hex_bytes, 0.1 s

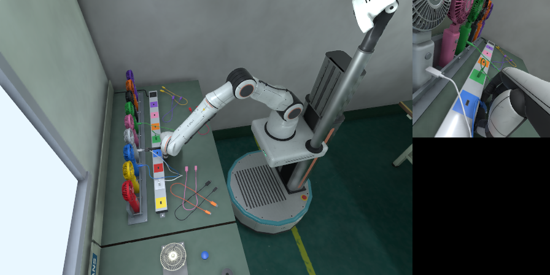R -245 1131 833, -16 99 4, -13 -6 99, 0, tips 24 51 154, 27 82 156, 9 62 100, -14 57 89, -30 57 80. Base. Camera 1137, -1 77 64, 100 1 0

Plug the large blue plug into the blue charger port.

800800800800800800FFF8008008008008008008008007F48008067F27FC8087E9800800800
